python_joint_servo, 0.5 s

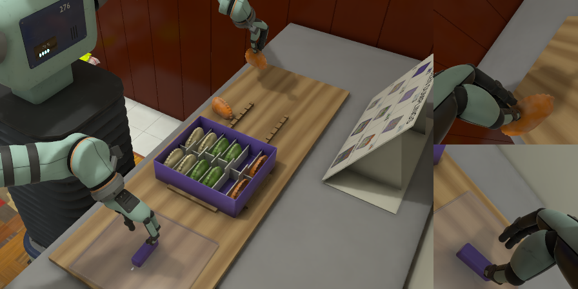R joints 68 70 -73 113 64 -70 90, 523 -234 103, 0 0 -100, 100 3 0, 36, tips 13 15 104, 18 64 105, 4 63 105. L joints 34 82 -29 119 102 -137 166, 421 443 154, 1 0 -100, -23 -97 0, 1, tips 12 -32 105, 19 -45 106, 3 -47 106. Torso joints 245. Base. Camera 929 -603 842, -38 62 -68, 85 53 1
right.servo_j([1.194, 1.228, -1.272, 1.980, 1.124, -1.219, 1.575])
right.gripper.move(0.036)
right.move_thumb(0.013, 0.015, 0.104)
right.move_index(0.018, 0.064, 0.105)
right.move_middle(0.004, 0.063, 0.105)
left.servo_j([0.595, 1.430, -0.500, 2.084, 1.776, -2.393, 2.905])
left.gripper.move(0.001)
left.move_thumb(0.012, -0.032, 0.105)
left.move_index(0.019, -0.045, 0.106)
left.move_middle(0.003, -0.047, 0.106)
torso.move(0.245)
base.move(0.000, 0.000, 0.000)

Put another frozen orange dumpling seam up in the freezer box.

right.servo_j([1.193, 1.228, -1.273, 1.980, 1.122, -1.218, 1.575])
left.servo_j([0.790, 1.228, -0.615, 2.115, 1.694, -2.434, 2.719])
left.gripper.move(0.000)
left.move_thumb(0.013, -0.037, 0.103)
left.move_index(0.018, -0.040, 0.105)
left.move_middle(0.003, -0.045, 0.105)
